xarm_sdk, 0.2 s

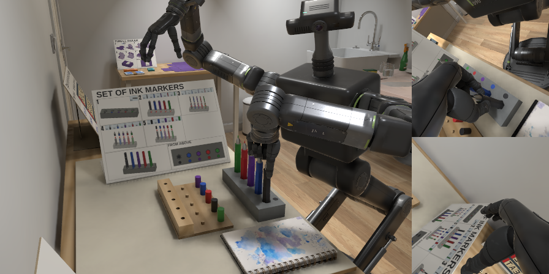R 449 -339 373, 0 0 -100, 100 0 0, 96, tips 15 -12 123, 21 106 124, 4 106 125, -13 107 122, -28 104 102. L 428 129 138, 0 0 -100, 68 73 0, 4, tips 17 -34 124, 16 -61 125, 7 -45 63, -10 -43 56, -22 -42 51. Base. Camera 1026 709 536, -54 -77 -35, -81 58 -2
right.set_servo_cartesian([449.1, -338.7, 372.6, 179.9, -0.1, 90.0])
right.set_gripper_position(850)
right.move_thumb(15.0, -12.0, 123.1)
right.move_index(21.1, 105.6, 124.2)
right.move_middle(4.0, 106.3, 125.3)
right.move_ring(-12.5, 106.7, 121.6)
right.move_little(-28.1, 104.4, 102.2)
left.set_servo_cartesian([427.6, 129.3, 137.6, -179.9, -0.1, 137.0])
left.set_gripper_position(32)
left.move_thumb(17.1, -34.4, 123.7)
left.move_index(15.6, -61.2, 125.0)
left.move_middle(6.8, -44.8, 63.0)
left.move_ring(-10.4, -43.3, 56.1)
left.move_little(-21.9, -42.0, 51.0)
base.move(0.0, 0.0, 0.0)

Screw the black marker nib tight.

right.set_servo_cartesian([449.4, -338.9, 372.4, 179.9, 0.0, 90.0])
left.set_servo_cartesian([428.0, 129.3, 137.5, -180.0, -0.1, 137.0])
left.set_gripper_position(41)
left.move_thumb(17.1, -33.6, 123.5)
left.move_index(15.6, -62.2, 125.0)
left.move_middle(6.7, -44.8, 63.3)
left.move_ring(-10.5, -43.5, 56.0)
left.move_little(-21.3, -41.2, 51.3)
base.move(-0.1, 0.0, 0.0)
